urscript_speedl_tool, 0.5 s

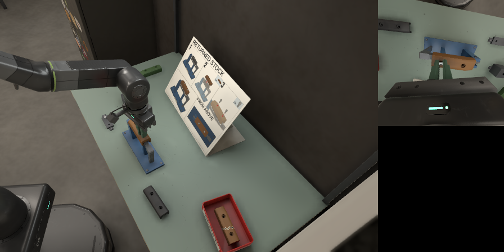R -148 711 538, 0 100 0, -72 0 69, 8. Base. Camera 865, 2 78 63, 100 -2 0

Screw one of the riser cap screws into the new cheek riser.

speedl(in_tool([-0.001, 0.000, -0.001, 0.00, 0.00, -0.01]), a=5)
rq_move(202)
set_base([0.000, 0.000, 0.000])
